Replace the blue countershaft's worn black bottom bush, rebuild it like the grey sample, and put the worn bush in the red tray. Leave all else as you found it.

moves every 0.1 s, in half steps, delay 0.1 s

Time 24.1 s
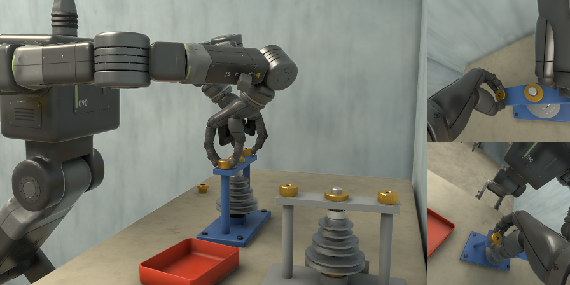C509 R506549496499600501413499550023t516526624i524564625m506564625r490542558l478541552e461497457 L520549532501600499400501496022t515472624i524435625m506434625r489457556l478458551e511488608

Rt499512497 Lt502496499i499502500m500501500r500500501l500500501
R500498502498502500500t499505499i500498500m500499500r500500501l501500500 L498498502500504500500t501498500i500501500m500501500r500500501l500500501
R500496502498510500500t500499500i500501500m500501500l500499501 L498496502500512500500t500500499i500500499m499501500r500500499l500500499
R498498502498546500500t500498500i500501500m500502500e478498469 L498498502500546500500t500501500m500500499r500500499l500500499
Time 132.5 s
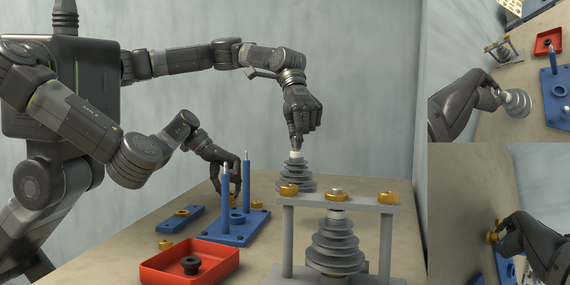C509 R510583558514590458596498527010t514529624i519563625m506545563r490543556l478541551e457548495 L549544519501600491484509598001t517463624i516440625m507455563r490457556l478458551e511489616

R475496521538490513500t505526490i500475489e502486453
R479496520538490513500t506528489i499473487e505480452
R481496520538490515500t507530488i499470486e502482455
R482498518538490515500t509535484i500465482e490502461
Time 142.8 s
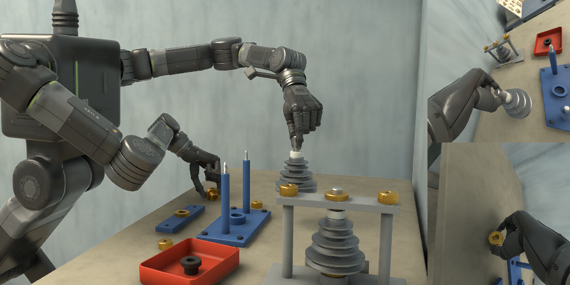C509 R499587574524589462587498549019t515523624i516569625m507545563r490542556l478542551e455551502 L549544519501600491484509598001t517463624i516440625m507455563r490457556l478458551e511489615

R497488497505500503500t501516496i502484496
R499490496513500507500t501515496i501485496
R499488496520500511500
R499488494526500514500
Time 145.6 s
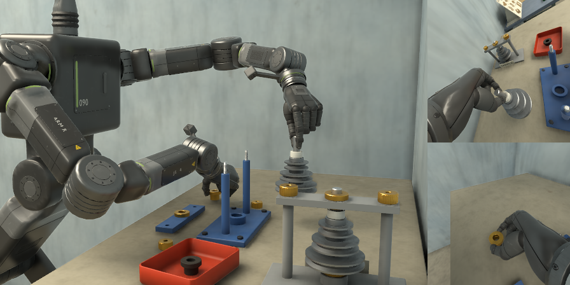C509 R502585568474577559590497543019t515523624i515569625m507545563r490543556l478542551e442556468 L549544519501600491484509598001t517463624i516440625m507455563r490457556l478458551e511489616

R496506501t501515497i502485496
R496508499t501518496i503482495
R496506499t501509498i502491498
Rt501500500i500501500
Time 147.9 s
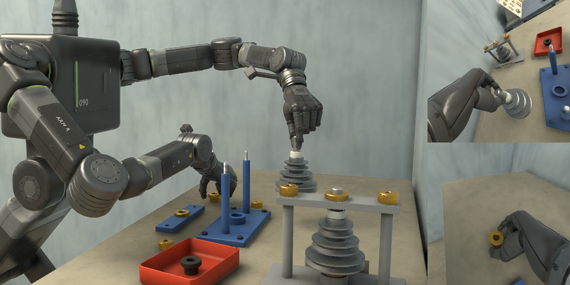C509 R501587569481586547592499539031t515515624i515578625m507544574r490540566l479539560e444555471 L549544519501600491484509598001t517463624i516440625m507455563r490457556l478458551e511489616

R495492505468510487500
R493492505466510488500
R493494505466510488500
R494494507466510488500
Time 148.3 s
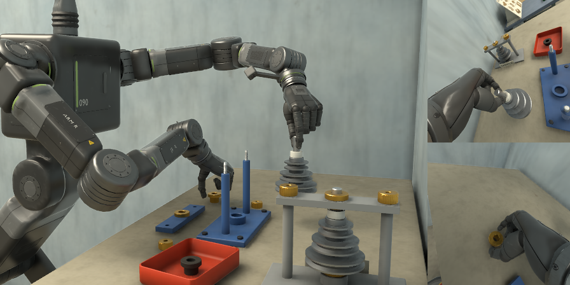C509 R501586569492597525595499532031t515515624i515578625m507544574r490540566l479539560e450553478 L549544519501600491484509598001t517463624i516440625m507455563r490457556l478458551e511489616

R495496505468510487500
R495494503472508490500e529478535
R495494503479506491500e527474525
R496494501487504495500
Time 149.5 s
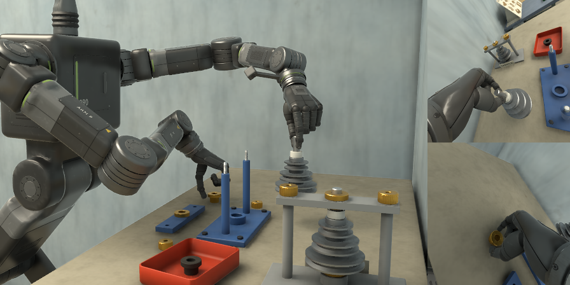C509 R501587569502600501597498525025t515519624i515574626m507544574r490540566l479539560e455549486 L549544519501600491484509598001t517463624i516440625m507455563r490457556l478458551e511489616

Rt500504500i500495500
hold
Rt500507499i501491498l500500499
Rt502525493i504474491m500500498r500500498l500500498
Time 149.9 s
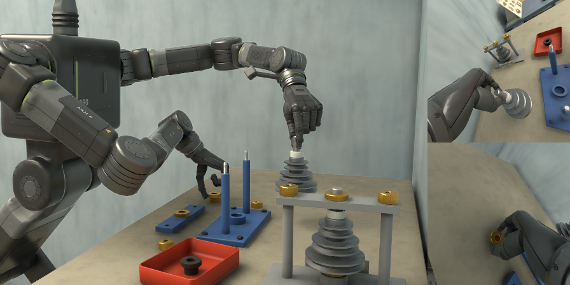C509 R501587569502600501597498525021t515521624i515571626m507544574r490540566l479539560e455549486 L549544519501600491484509598001t517463624i516440625m507455563r490457556l478458551e511489616

Rt504541483i507460481m500500497r500500497l501500497
Rt504543482i507459480m500500497r500500497
Rm500500497r500500497l501501497
R496496499t504538485i507462483m500500497r500500497
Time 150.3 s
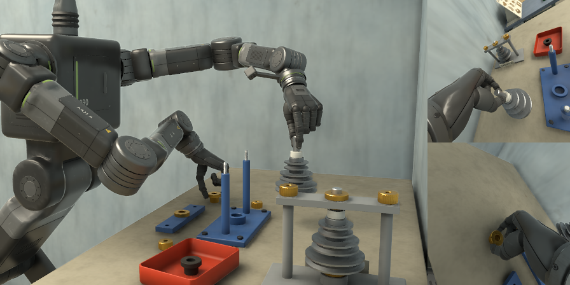C509 R501587569502600501597498525018t516524624i515569625m507544571r490540563l479539557e455549486 L549544519501600491484509598001t517463624i516440625m507455563r490457556l478458551e511489616

Rt503532488i505467487m500500497r500500497l500500498
Rt502525492i504474491m500500497r500500497l500500498
Rt501518495i503481495m500500497l500500498
Rt500513497i501486497m500500497r500501497l500501498
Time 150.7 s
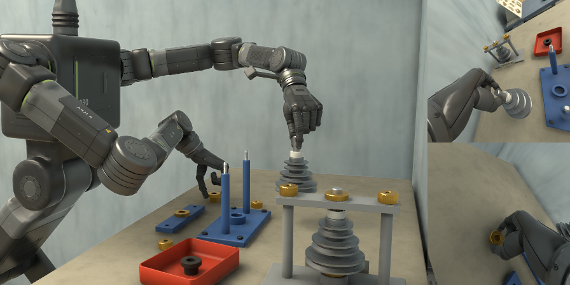C509 R501587569502600501597498525018t516523624i515569625m507544566r490540559l479540554e455549486 L549544519501600491484509598001t517463624i516440625m507455563r490457556l478458551e511489616

Rt500509498i502489498m500500497l500501498
Rt500507499i501490498
Rt500510498i501488497m500501498r499501499l500501499
Rt501517496i502483495m500501499
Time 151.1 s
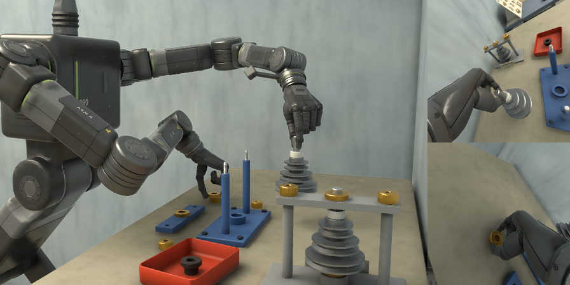C509 R501587569502600501597498525020t516522624i515569625m507544563r490541557l479541552e455549486 L549544519501600491484509598001t517463624i516440625m507455563r490457556l478458551e511489616

R496494499t501523494i503477493r499502499
R496486499t502526493i504475492
R497476497t502527492l500501500
R497466493500502500500t502526492e516476493
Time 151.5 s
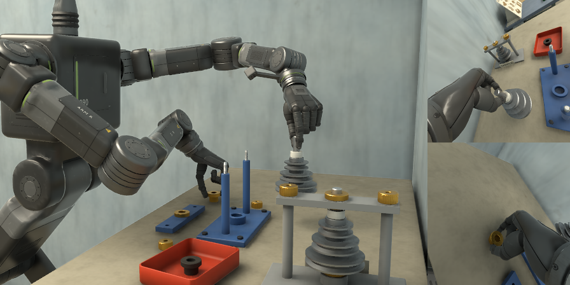C509 R501586569502600501597498525019t516522624i515568625m507545563r490543556l478541551e455549486 L549544519501600491484509598001t517463624i516440625m507455563r490457556l478458551e511489616

R496464481500506500500t501523494i503478493e521462480
R496472462500510500500t501520495i503479494e516466467
R495482448500514500500t501518496i503481495e501482459
R496486444500514500500t501515496i503485496
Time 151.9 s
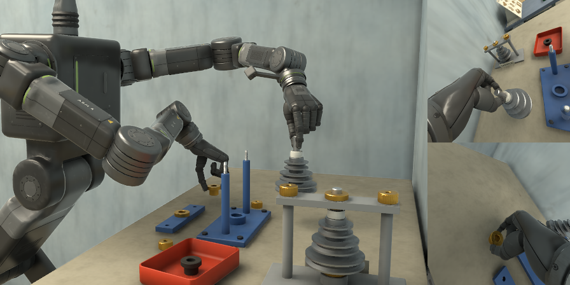C509 R501580564502600501598498520019t516522624i514569625m507545563r489543556l478542551e458543483 L549544519501600491484509598001t517463624i516440625m507455563r490457556l478458551e511489616

R496484444500514498500t500513497i502487497
R494486443498514500500t500510498i502490498
R494488443500516500500t500513497i501488497
R494488443500516500500t500515497i502486496
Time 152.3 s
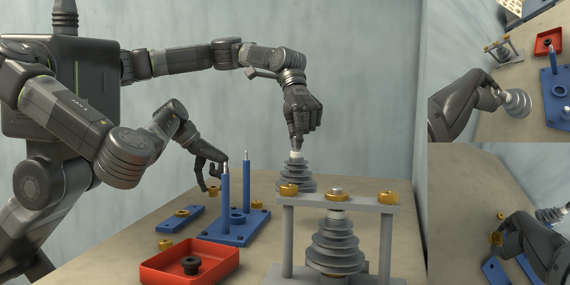C509 R500578553503600500599497510020t515522624i515569626m507545563r489543556l478542551e456543475 L549544519501600491484509598001t517463624i516440625m507455563r490457556l478458551e511489616

R490488444500514500500i502485496
R488488444498514500500t501516497e486494462
R488492444500514500500t501518495i502483495e484494462
R490494444500516500500t501519495i502482495e482494461
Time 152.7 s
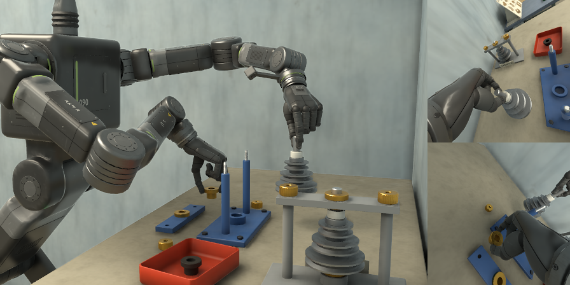C509 R499576540503600500600497499020t515522624i515569625m507545563r489543556l478542551e452543465 L549544519501600491484509598001t517463624i516440625m507455563r490457556l478458551e511489616

R496494446500514500500
R504492446500514500500t501518496i503483495
R514492446498514500500
R523492450498514500500t501517496
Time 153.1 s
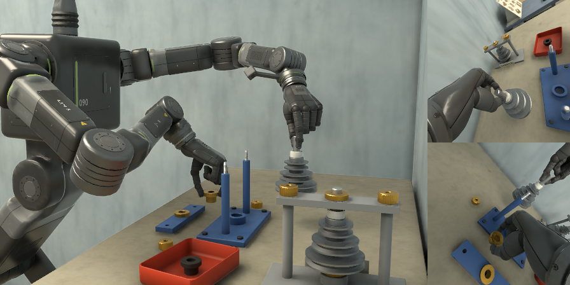C509 R499576531503600500599497490019t515522624i515569625m507545563r489543556l478542551e449542460 L549544519501600491484509598001t517463624i516440625m507455563r490457556l478458551e511489616

R528492455500514500500
R532492458500512500500
R534492458500512500500t501519495i502482495
R538494459500512498500
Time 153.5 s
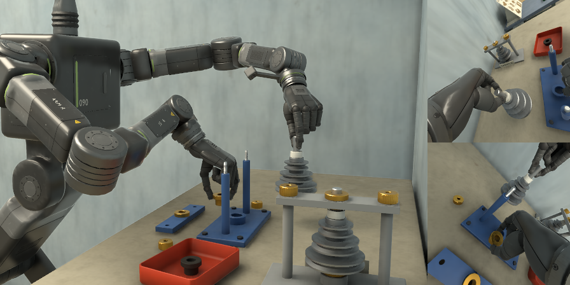C509 R507575521502600499598498480019t515522624i515569625m507545563r489543556l478542551e447540455 L549544519501600491484509598001t517463624i516440625m507455563r490457556l478458551e511489616

R535498463500512498500
R529502470498508500500
R519506480500506500500t501517496i503483495
R508512490
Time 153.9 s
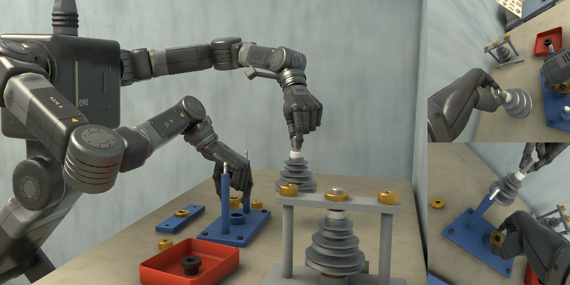C509 R513575515502600499597498474019t515522624i514569625m507545563r489543556l478542551e447539454 L549544519501600491484509598001t517463624i516440625m507455563r490457556l478458551e511489616

R501512496t501516496i503484496
hold
Rt501518495i502483495
hold
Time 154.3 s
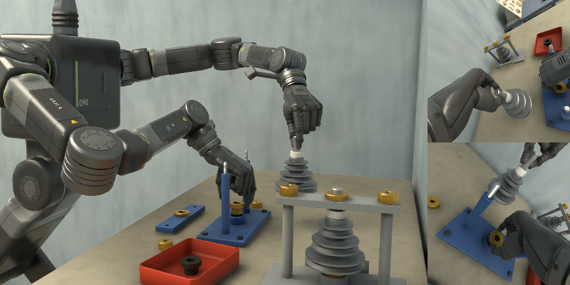C509 R514578514502600499596498473020t515522624i515569625m507545563r489543556l478542551e446540454 L549544519501600491484509598001t517463624i516440625m507455563r490457556l478458551e511489616

Rt502519495i503481494
Rt502520495
R496500499t502521495i503480494
R496502501t502523494i503478493
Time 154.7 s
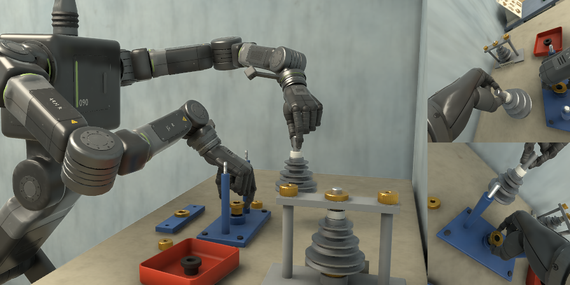C509 R514578514502600499596498473019t516522624i516569625m507545563r489543556l478542551e446540454 L549544519501600491484509598001t517463624i516440625m507455563r490457556l478458551e511489616

R496504501t502525493i503477492
R498502502t501524494i503478493
R498502500t502523494
R498502500t502522494i503479493
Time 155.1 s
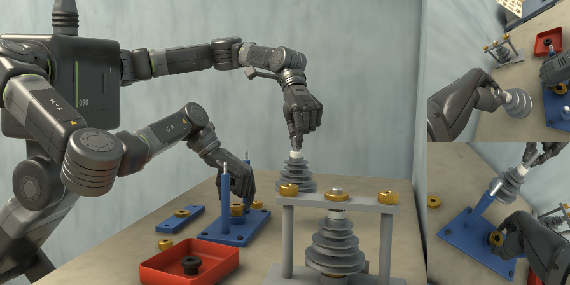C509 R514579514502600499596498473019t516523624i515568625m507545563r489543556l478542551e446541454 L549544519501600491484509598001t517463624i516440625m507455563r490457556l478458551e511489616

R496504499t501519495i502481495
R496504499t501518496i502483496
Rt501517496i503484496
Rt501515497i503485496
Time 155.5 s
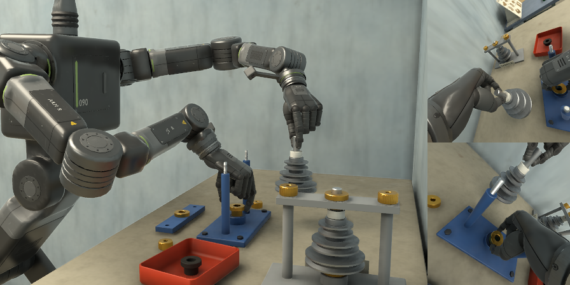C509 R514580514503600499596497473019t516523624i515569625m507545563r489543556l478542551e445541454 L549544519501600491484509598001t517463624i516440625m507455563r490457556l478458551e511489616

Rt500512498i502488497
Rt500511498i501489497
Rt500514497i501488497
R496502501t501516496i502486496
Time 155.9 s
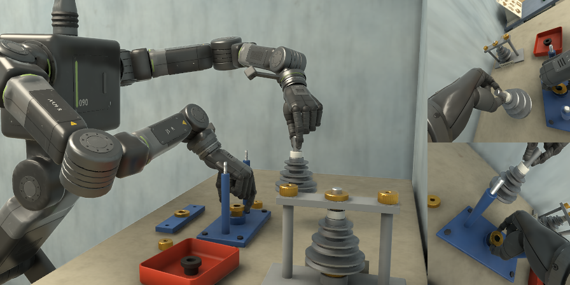C509 R514580514503600499596497473020t516522624i515569625m507545563r489543556l478542551e445541454 L549544519501600491484509598001t517463624i516440625m507455563r490457556l478458551e511489616

R496504501t501520495i503483495
R496506499t501521494i503481494
R496508499t501525493i503476493
R496510499t502528491i503474491
R496510499
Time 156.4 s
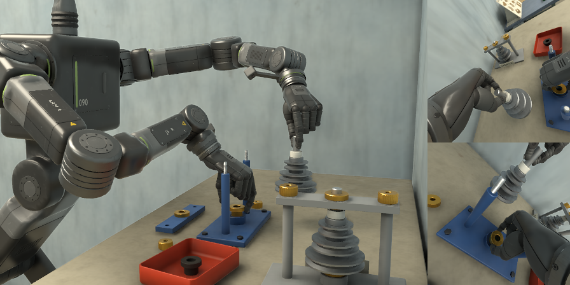C509 R514580514503600500596497473019t515523624i515568625m507545563r489543556l478542551e445542455 L549544519501600491484509598001t517463624i516440625m507455563r490457556l478458551e511489616

Rt502526493i504475492
R496508499t502523494i504477493
Rt501520495i503480494
Rt501517496i503484496
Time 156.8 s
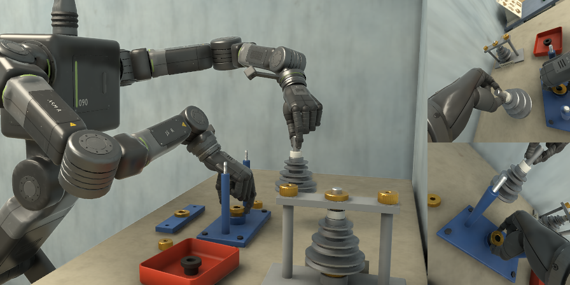C509 R514581514503600500596497473019t515523624i515568625m507545563r489543556l478542551e445542455 L549544519501600491484509598001t517463624i516440625m507455563r490457556l478458551e511489616

Rt501514497i503487497
Rt501512497i502488497
R496508499t501514497i502486497
Rt500513497i501488497
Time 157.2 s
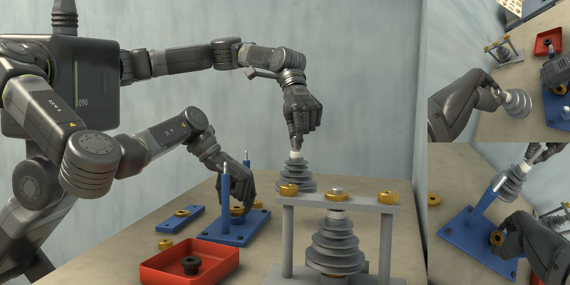C509 R514581514503600500596497473020t515522624i515569625m507545563r489543556l478542551e445542455 L549544519501600491484509598001t517463624i516440625m507455563r490457556l478458551e511489616

Rt500505499i501496499
R496504499t500499500i500501500
R496500499i500501500
R496492499t500499500i500501500
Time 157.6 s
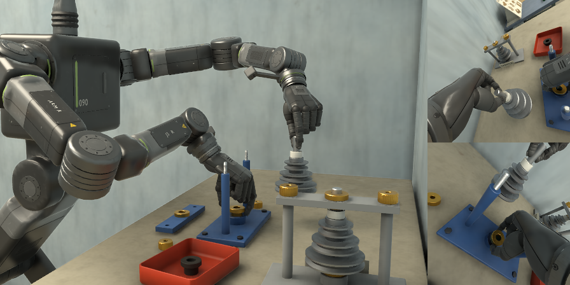C509 R514582514502600500596498473021t515521624i515570625m507545563r489543556l478542551e445542455 L549544519501600491484509598001t517463624i516440625m507455563r490457556l478458551e511489616

R496484501t500498500i500502500
R494478501t500495500i500506500m500500501
R496470501t500490500i500512500m500499505r500500503l500499501
R496468499t500490500i500512500m500498507r500499504l501497504
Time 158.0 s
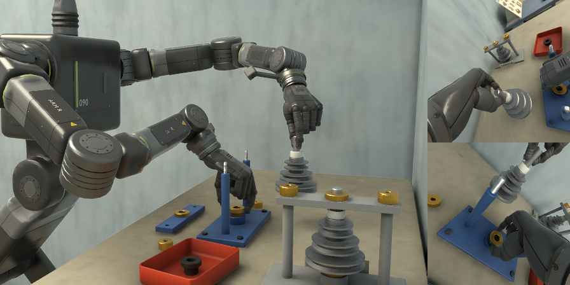C509 R514579514502600499596497473030t515516624i515577625m507544564r489543557l478542551e445541454 L549544519501600491484509598001t517463624i516440625m507455563r490457556l478458551e511489616

R498472500m500499507r500498507l501498506
R498478500m500500506l500500504
Rr500500503l500500503
Rm499500503r500500502
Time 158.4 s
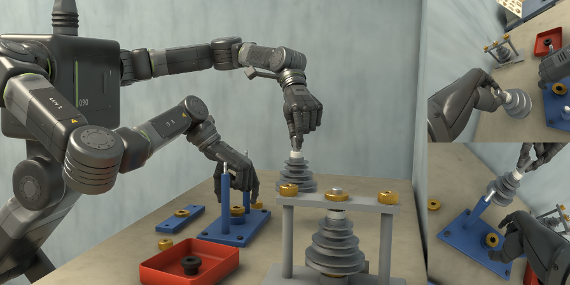C509 R514575514502600499596498473040t515509624i515584625m507543572r490541563l478540557e446540454 L549544519501600491484509598001t517463624i516440625m507455563r490457556l478458551e511489616

hold
Rm500500501l501500501
Rr500499501l501500501
Rt500500501m500500501
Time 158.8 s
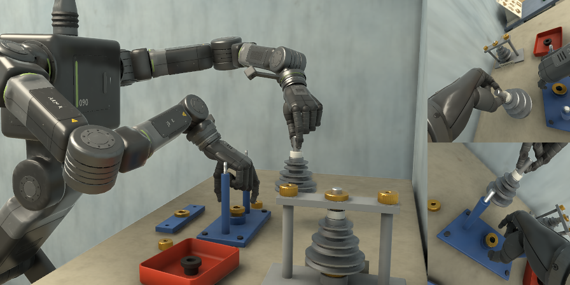C509 R514575514502600499596498473040t515509624i515585625m506543574r490541565l478540558e446540454 L549544519501600491484509598001t517463624i516440625m507455563r490457556l478458551e511489616

Rt500495501i502506501m499501511
Rt500488501i505514501m498512533
Rt500483499i506515500m499542546
Rt500485498i507514498m501554537r500500501l500500501
